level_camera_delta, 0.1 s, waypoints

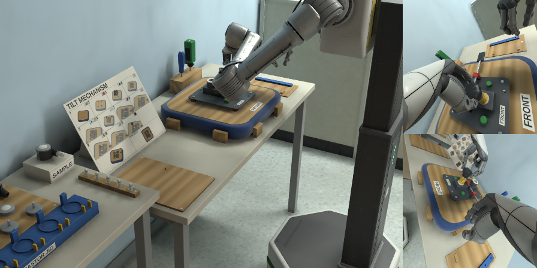R 348 936 2391, -1 100 0, -98 -1 -19, 26, tips 15 29 134, 26 72 136, 7 72 135, -11 43 71. L 128 921 2244, -1 100 -1, 16 -1 -99, 39, tips 14 -22 134, 26 -77 135, 6 -77 135, -11 -46 60. Base. Camera 1116, 0 48 88, 100 0 0

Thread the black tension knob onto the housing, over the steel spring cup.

R500500500500501500501t500499499i500500500m500500500r500500500 L500502500501531499486t505448477i497527492m500527489r500500500 B500500500
